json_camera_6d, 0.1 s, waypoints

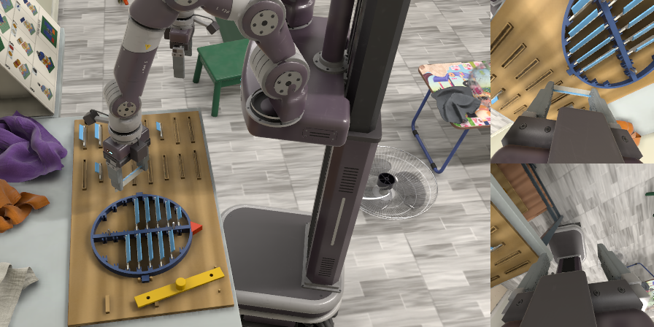R -171 -279 1650, -5 70 71, 12 -70 70, 94. L -260 23 1351, -7 68 73, -60 55 -58, 69. Base. Camera 1072, 5 -70 -71
{"right": {"position": [-0.171, -0.279, 1.650], "rotation": [-0.991, -0.123, 0.051, 0.124, -0.701, 0.703], "gripper": 0.094}, "left": {"position": [-0.260, 0.023, 1.351], "rotation": [0.799, 0.476, -0.368, -0.597, 0.553, -0.582], "gripper": 0.069}, "base": [0.000, 0.000, 0.000]}

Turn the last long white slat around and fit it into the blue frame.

{"right": {"position": [-0.171, -0.278, 1.650], "rotation": [-0.991, -0.124, 0.051, 0.124, -0.701, 0.703], "gripper": 0.094}, "left": {"position": [-0.261, 0.041, 1.334], "rotation": [0.929, 0.311, -0.201, -0.362, 0.645, -0.673], "gripper": 0.061}, "base": [0.000, 0.000, 0.000]}
